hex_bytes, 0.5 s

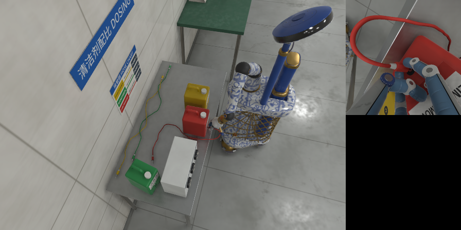R 161 1700 926, -46 88 12, -85 -47 22, 22, tips 0 29 102, 14 0 149, -15 -1 149. Base. Camera 2559, -6 85 53, 100 8 0

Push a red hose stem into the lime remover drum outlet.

800800800800800800BE28008008009538528346A98508348028007FD
